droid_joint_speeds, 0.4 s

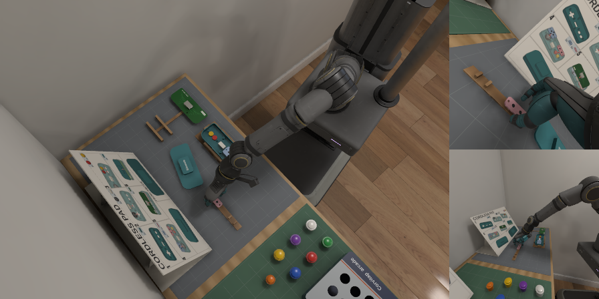R joints -15 42 -32 96 63 18 -48, 594 -86 30, -1 0 -100, 98 -19 -1, 21, tips 13 16 105, 13 63 105, 5 37 62. Torso joints 519. Base. Camera 861 117 1275, -31 -21 -93, -61 79 3

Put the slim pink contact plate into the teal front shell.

[0.02, 0.01, 0.04, 0.01, 0.05, -0.03, -0.05, 0.74, 0.000, 0.000, 0.000, 0.000, 0.000, 0.000, 0.000, 0.000, 0.000, 0.000, 0.000, 0.000, 0.000]
